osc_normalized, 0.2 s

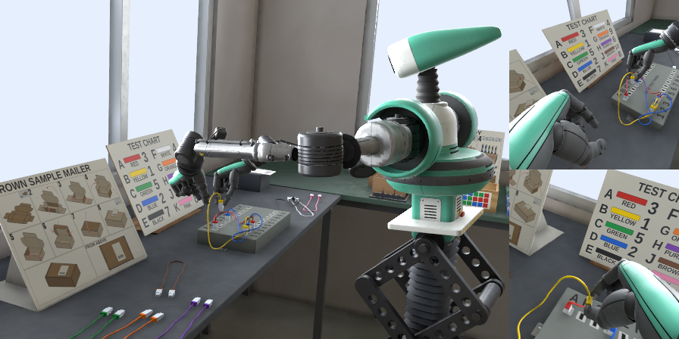R 596 130 126, -7 40 -91, 97 22 3, 1, tips 14 35 125, 16 58 126, 7 44 65, -10 42 57, -21 41 53. L 500 375 201, -17 -48 -86, -93 37 -2, 9, tips 15 -29 124, 15 -64 125, 7 -44 74, -10 -41 66, -21 -39 59. Base. Camera -427 1721 635, 49 -85 -21, -86 -51 6

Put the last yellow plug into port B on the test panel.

[-0.001, 0.007, -0.091, 0.155, 0.045, -0.126, 1.00, 0.000, 0.000, 0.000, 0.000, 0.000, 0.000, 0.000, 0.000, 0.000, 0.000, 0.000, 0.000, 0.000, 0.000, 0.000, 0.000, 0.000, 0.000, 0.000, 0.000, 0.000, 0.80, 0.000, 0.000, 0.000, 0.000, 0.000, 0.000, 0.000, 0.000, 0.000, 0.000, 0.000, 0.000, 0.000, 0.000, 0.000, 0.000, 0.000, 0.000]
